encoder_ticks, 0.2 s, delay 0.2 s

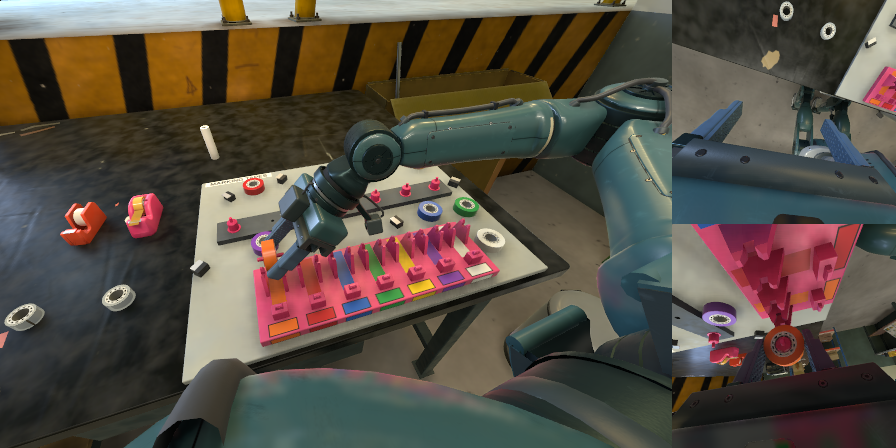R joints 97 52 -98 127 102 -43 -15, 366 -35 107, 6 68 -73, -100 8 0, 51. L joints 11 127 20 113 -43 101 -150, 289 336 312, 0 0 -100, 0 -100 0, 110. Torso joints 264. Base. Head -22 45. Camera 105 -30 415, 66 -26 -70, -37 -93 0
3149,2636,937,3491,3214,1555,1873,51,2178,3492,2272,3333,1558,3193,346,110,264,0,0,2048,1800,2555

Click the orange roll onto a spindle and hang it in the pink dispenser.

3123,2624,916,3489,3167,1572,1885,41,2178,3492,2272,3333,1558,3193,346,110,264,0,0,2048,1800,2555
